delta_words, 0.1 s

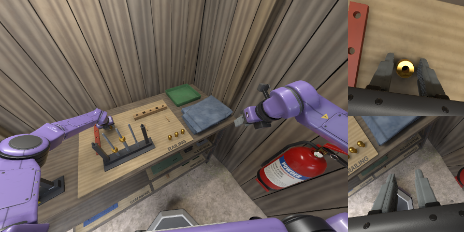R 285 369 318, -4 90 42, 100 0 8, 32. L -465 654 528, -22 89 39, 87 0 49, 41. Base. Head -5 46. Camera 684, 0 72 70, 100 0 0

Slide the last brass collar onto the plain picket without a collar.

R right 0 L down 1 tipaway 0 B500500500 E500500
